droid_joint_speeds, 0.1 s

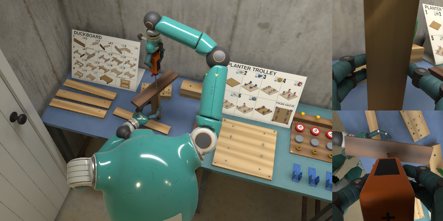R joints 127 56 -87 80 124 -102 100, 449 -134 438, 0 1 -100, 69 -73 -1, 35, tips 0 -26 144, 12 26 146, -12 27 146. L joints 24 15 -43 100 -141 12 -106, 450 -126 116, 56 -83 0, -83 -56 0, 49, tips 0 33 145, 12 -33 146, -12 -33 146. Torso joints 487. Base. Camera -564 53 1483, 57 -14 -81, -24 -97 -1

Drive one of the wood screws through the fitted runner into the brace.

[-0.01, 0.00, 0.00, 0.00, 0.00, 0.00, 0.02, 0.84, 0.000, 0.000, 0.000, 0.000, 0.000, 0.000, 0.000, 0.000, 0.000, 0.00, 0.00, 0.00, 0.00, 0.00, 0.00, 0.00, 0.73, 0.000, 0.000, 0.000, 0.000, 0.000, 0.000, 0.000, 0.000, 0.000, -0.001, 0.000, 0.000, 0.00]
